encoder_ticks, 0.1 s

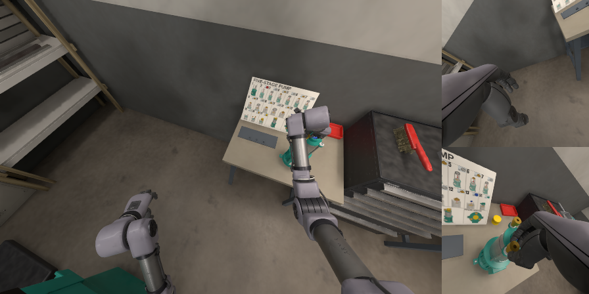R joints 31 16 86 -19 -101 59, 554 -474 1055, 0 1 -100, 31 -95 -1, 16, tips 14 30 124, 22 63 125, 5 61 124, -12 42 56, -28 40 51. L joints -15 -8 140 -7 -88 -9, 346 263 984, -1 6 -100, -100 2 1, 60, tips 15 -10 125, 24 -84 126, 5 -84 125, -14 -85 122, -36 -84 109. Torso joints 547. Base. Camera 225 -9 1643, 48 -7 -87, -14 -99 0
2404,2228,3028,1826,898,2718,16,14,30,124,22,63,125,5,61,124,-12,42,56,-28,40,51,1878,1959,3641,1970,1043,1948,60,15,-10,125,24,-84,126,5,-84,125,-14,-85,122,-36,-84,109,547,0,0,2048

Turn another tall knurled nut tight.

2472,2193,2908,1730,828,2897,2,15,36,122,22,60,124,5,59,123,-12,43,56,-27,39,52,1878,1959,3641,1971,1042,1948,60,15,-9,125,24,-84,126,5,-84,125,-14,-85,122,-36,-84,109,547,0,0,2048
